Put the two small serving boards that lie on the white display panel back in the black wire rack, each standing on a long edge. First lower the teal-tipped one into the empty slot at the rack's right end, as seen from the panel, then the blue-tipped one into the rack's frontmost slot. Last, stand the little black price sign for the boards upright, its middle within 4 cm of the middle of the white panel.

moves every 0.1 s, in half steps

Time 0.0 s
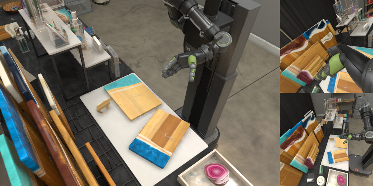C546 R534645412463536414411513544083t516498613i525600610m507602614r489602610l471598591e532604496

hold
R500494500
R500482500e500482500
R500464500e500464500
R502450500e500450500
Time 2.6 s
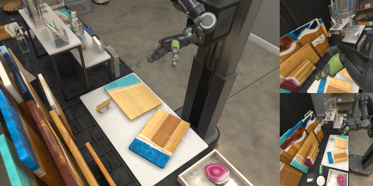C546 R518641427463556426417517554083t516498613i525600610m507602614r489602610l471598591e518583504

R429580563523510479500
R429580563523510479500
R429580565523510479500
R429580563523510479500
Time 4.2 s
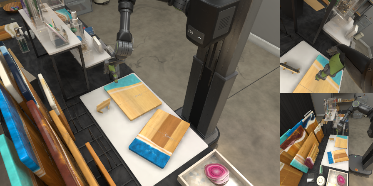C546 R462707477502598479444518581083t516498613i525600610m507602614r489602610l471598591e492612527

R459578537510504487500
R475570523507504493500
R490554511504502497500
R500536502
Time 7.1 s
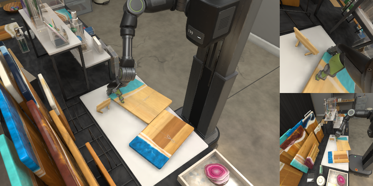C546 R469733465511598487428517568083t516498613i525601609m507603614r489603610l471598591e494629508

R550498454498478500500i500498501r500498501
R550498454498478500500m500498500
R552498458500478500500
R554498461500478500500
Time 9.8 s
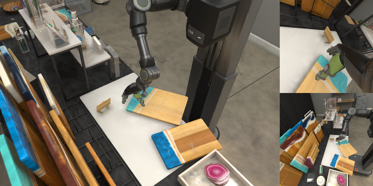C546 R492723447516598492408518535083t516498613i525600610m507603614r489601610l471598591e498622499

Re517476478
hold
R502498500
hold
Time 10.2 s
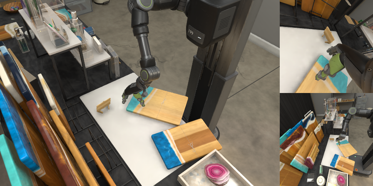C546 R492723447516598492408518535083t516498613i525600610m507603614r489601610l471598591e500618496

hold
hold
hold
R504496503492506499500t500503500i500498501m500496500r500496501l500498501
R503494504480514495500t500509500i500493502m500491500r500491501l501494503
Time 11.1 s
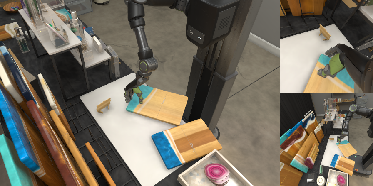C546 R494721449518588456420539545059t516512614i525586613m506588615r489586611l472588595e495615509

R537492539433554473500t500503500i500496501m500495500r500496500l500496502
R547496544435556469500t500502500l500496501e476562632
R560500552440556466500t500502500m500499500e489578642
R569502562444556466500t501512498i500494500m500497499
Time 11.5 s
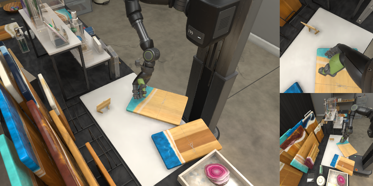C546 R501719455511561422444569546050t516516614i525582614m506583615r489583611l472583597e490625534

R578508569452554467500t500501500i500502500m500499500
R587514574458554468500t500508499i500498500m500496500
R591514577466548469500t499496500i500502500m500500501l501499501
R592516579471544472500t500496500m500501500
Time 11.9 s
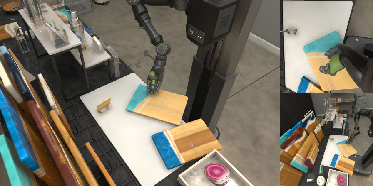C546 R517721470487532406481592534041t516523613i525580614m506581615r489582611l472583597e496640555

R591516577475538475500l500501500
R587520572481534477500l500501500
R571530558488526480500
R551542541498518484500
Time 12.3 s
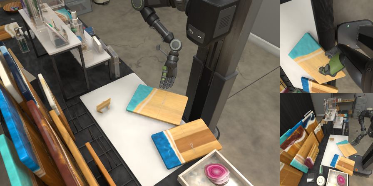C546 R533725485469523408503597524048t516518613i525582614m506583614r489582611l472583597e503648562

R530552520506510489500
R511554506509504493500
R502548500511500495500
R500534500508500497500
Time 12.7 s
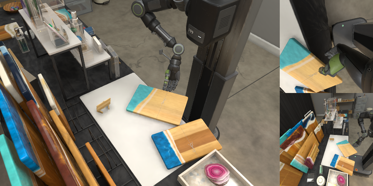C546 R537735488466529410510596527048t516518613i525582614m506583614r489582611l472583597e502654557

R500516498
R500506498
hold
hold
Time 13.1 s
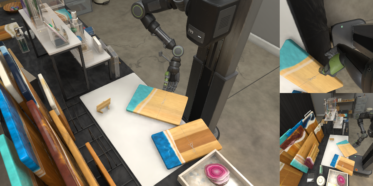C546 R537737488466531411510595529048t516518613i525582614m506583614r489582611l472583597e502655556

hold
R497498492t500505500i500496500m500495500r500495500l500496501
R494498483
R492500471m500495500r500495500l500496501
R489500460t500504500m500495500r500495500l500496501
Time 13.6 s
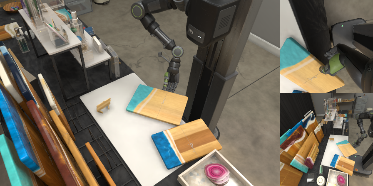C546 R536737485466531411511595529039t517522613i525578614m506578614r489578611l472579598e502655554

R486500454m500495500r500495500l500496501
R486498456t500503500i500503500m500495500r500495500l500495501
R489500464t500503500i500505500m500495500r500495500l500495501
R491500475t500503500m500495500r500496500l500495500
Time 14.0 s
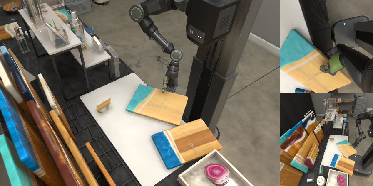C546 R533737477466531411511595529034t517526613i525581614m506572614r489572611l472573599e500656549

Rt500503500m500495500r500496500l500495500
Rt500504500m500495500r500495500
R502498498t500504500m500495500l500501500
Rt500504500m500494500r500495500l500501500
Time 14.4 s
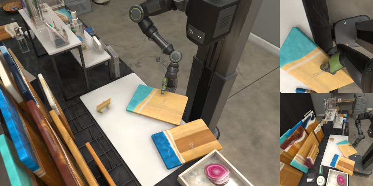C546 R532737476466531411510595529028t517530613i525583614m506566615r489566611l472569599e500656548

Rt500504500m500494500r500495500
Rt500504500m500494500r500495500
Rt500504500m500499499r500500499l500505500
Rt500501500i500499500m500497499r500502500
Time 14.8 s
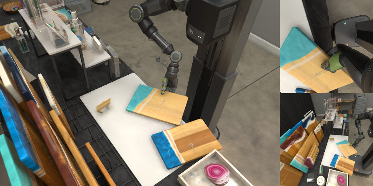C546 R533737476466531411510595529023t517533613i525583614m507562615r489563612l472571599e500656547

Rt501511496i500494500m500494497l500503500
Rt502522491i500488500m499490497r500499500
Rt504528486i499485499m499488495r500500499l500498500
hold
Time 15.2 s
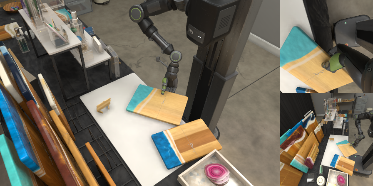C546 R532737475466531411510595529013t516537612i524569613m506563615r489566611l472573599e500656547

Rt504526487i499492499m499484494r500495499
Rt504526488i500496500r500496499l500502500
Rr500496499l500503500
R502502500t505527487r500496499
Ri500494499r500497499l500499500
R500496498504500497500
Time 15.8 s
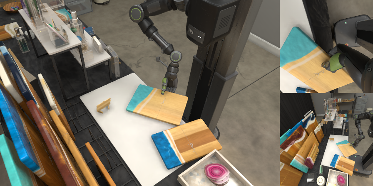C546 R532737475466530411510595529013t516537612i524569614m505562616r489564611l472575599e500656548

R500488498509500495500
R499474494517500492500i500496500m501484493l500502500
R499456490528500490500e479472489
R496444485534500486500
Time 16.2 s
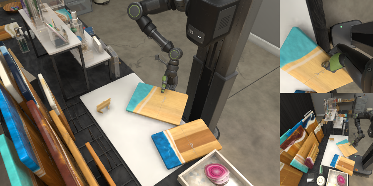C546 R532732475468543416515590541013t517537612i525571614m509562616r489565611l472576599e497653547

R496440481538500485500i499492499l500499500
R493440477540500485500
R493440473542500485500
R490438466540500485500
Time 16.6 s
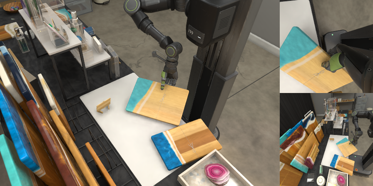C546 R531721472473566430523575562013t517537612i525571614m509562616r489565611l472575599e493645539

R489436458540500485500
R486434450536500487500
R484432441534500486500
R480436435532502488500
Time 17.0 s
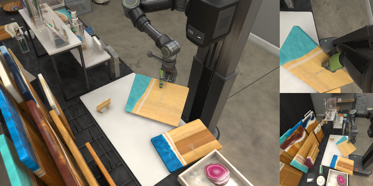C546 R528709464480582447528557577012t517537612i524569614m509562616r489565611l472575599e491638527

R479440433530502490500t504526487m496483492l500501500
R479442433525500491500
R480440439523498491500i500496499r500498500e512488439
R478434451521492493500
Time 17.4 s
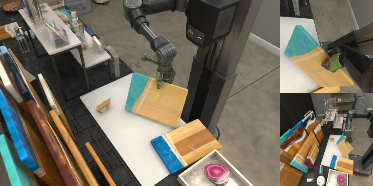C546 R524698452486591462531540586010t517538612i524566613m504562616r489563611l472576599e492634514

R474428466521484493500
R464418479519470494500i500499500r500498500l500499500
R454418484521456497500e512438471
R445422487520446499500e518418468
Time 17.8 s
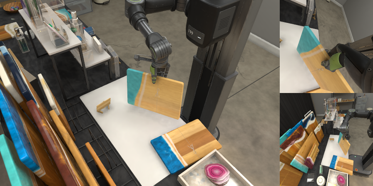C546 R516684449497596474511526596009t520540612i524569614m504561615r489561611l472575599e494627507

R441430486520442501500t500523489i500494499r500498499l500501500e524412471
R439436486518442502500e530414474
R439442486516442504500e533420480
R437448488516440504500t499522489m502483492l500499500e537424483
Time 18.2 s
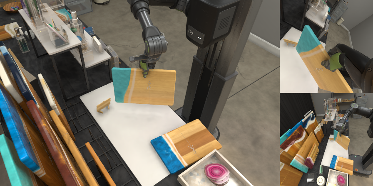C546 R504673446504599486473514595009t519540612i524569614m504562616r489560610l472576599e500611502

R437452488513438506500e538430487
R437458488513438508500e537436493
R437464486511438510500e526454499
R435470485511438510500t499521489m501482491r500501500l500501500
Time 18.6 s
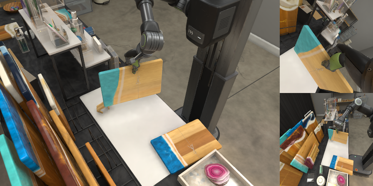C546 R491666443503600497437505577009t518540612i524569614m504562616r489560610l472575599e506599500

R437478488509438509500
R437484488507440511500
R437488490505438511500t499521489m504481491r500501501
R437490488504438513500
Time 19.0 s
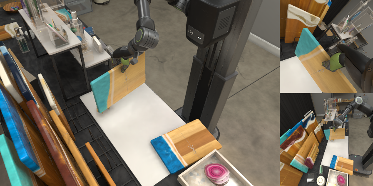C546 R478663441498600502411497546009t517540612i524569614m502562616r488560610l472576599e505597504

R437492490504438513500
R437494488502438512500r500499500l500499500
R437496488500438512500
R435496487498438512500
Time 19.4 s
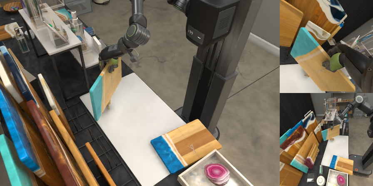C546 R465663439489599502401489505010t516539612i524568613m504562616r488561611l472575599e502596511

R435496489498438512500
R437494490496438512500
R437496490494438511500
R439496490494440511500
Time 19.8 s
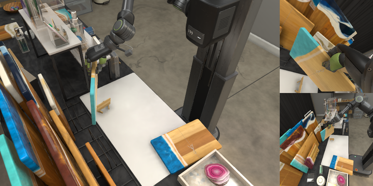C546 R451663436483598494408482466010t516539612i524568613m504562616r488561611l472575599e498598522

R441496490495442509500
R449496491495450507500
R463494493493464505500
R481494493495478505500
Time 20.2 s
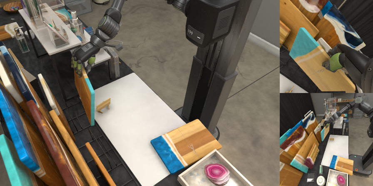C546 R441663435481597487423477441010t515539612i524568613m504562616r488561611l472575599e496603528

R497492496496490503500t501521490i500495499m501480490l500501500
hold
hold
Ri500497500m498482492
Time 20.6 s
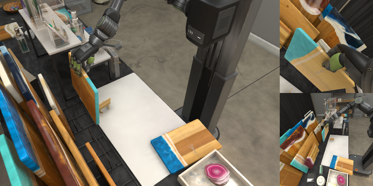C546 R441663435481597485425476439010t515538612i524566613m509562616r488562611l472576599e495604529

hold
hold
R506494499
hold
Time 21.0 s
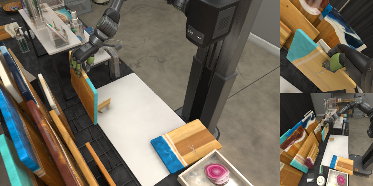C546 R441663434481597485424476439011t514538612i524567613m507562616r488561611l472576599e495604529

Rt503523490m499482491r500497499l500499500
hold
Rt504523489m500481490
Rt505524489m503481490r500499500l500501500
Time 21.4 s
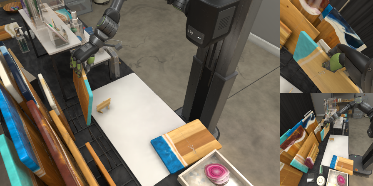C546 R441663434481597485424476439011t515537613i524568613m505560615r488559610l472575599e495604529

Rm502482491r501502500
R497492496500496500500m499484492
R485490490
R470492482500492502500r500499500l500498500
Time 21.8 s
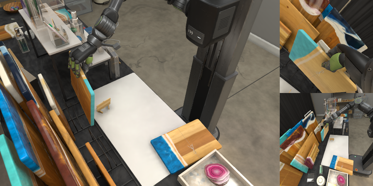C546 R440663434482597485425476438010t516537613i524567613m505561616r489561610l472576599e495604528

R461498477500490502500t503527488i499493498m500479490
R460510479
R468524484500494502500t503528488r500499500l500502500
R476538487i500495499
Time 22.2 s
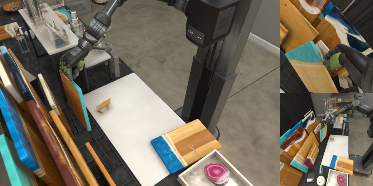C546 R432665429482597484429476434000t516546610i523563612m506554613r489560610l472575599e494608522

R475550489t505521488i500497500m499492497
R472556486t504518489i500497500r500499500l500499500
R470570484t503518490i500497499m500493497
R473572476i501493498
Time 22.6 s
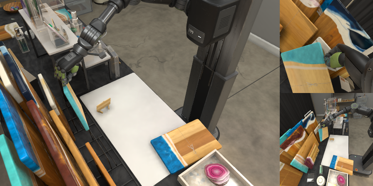C546 R425671429480596482429473435000t518556606i522567613m505550613r489559610l472575599e493615516

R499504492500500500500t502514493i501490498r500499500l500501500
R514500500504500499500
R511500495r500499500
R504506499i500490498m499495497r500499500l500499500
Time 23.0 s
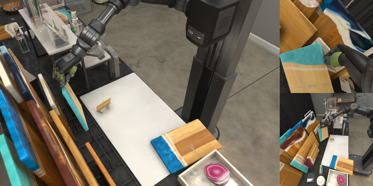C546 R424670427479596482429473435000t519558607i524568613m506551613r489558610l472576599e493615516

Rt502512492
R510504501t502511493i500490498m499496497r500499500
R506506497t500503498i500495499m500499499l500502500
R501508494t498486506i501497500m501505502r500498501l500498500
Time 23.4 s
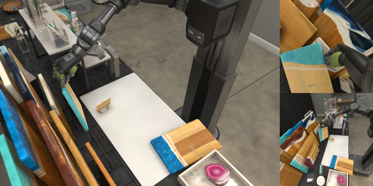C546 R424670427480596482429473435000t519558607i524568613m505550612r489557610l472576599e493615516

R495510491500498502500i501499500r500498501
R489512489t498487505
R486514486499500504500i501498500
R482510485i500497499
